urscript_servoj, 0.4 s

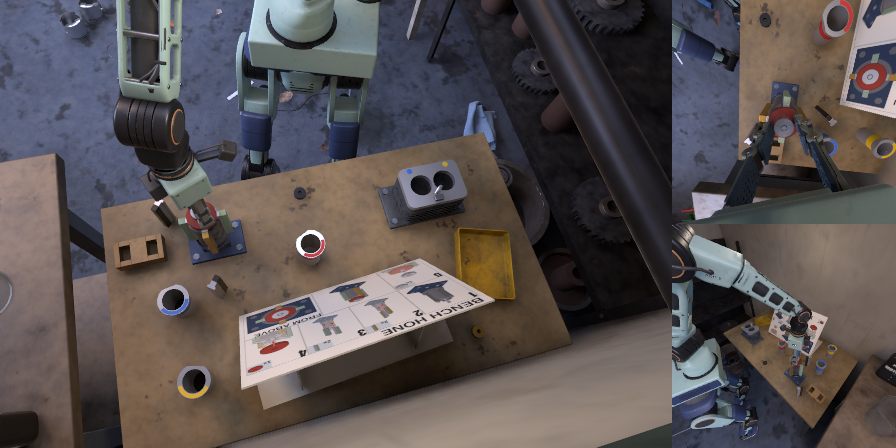R joints 43 27 30 110 -18 47 -135, 464 -148 995, 1 -1 -100, 75 66 0, 37. Torso joints 403. Base. Camera 755 72 1765, -35 4 -94, -7 100 7
servoj([0.7544, 0.4697, 0.5259, 1.9151, -0.3209, 0.8244, -2.3511])
rq_move(186)
set_torso([0.403])
set_base([0.000, 0.000, 0.0000])

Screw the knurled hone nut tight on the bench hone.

servoj([0.6737, 0.4509, 0.4190, 1.9146, -0.2430, 0.8109, -1.9545])
rq_move(207)
